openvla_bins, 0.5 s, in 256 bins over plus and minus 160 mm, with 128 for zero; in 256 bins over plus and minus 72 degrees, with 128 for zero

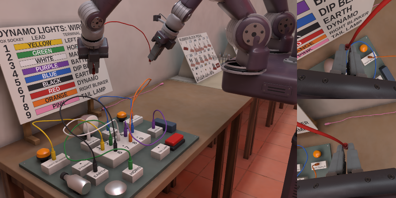R 19 -179 1130, -48 66 59, 59 -26 77, 10. L -195 -108 945, -14 59 79, 97 -8 24, 10. Base. Camera 468, 0 -94 -34

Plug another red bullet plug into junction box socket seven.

128 128 126 128 128 128 0 128 128 126 128 128 128 0 71 196 128
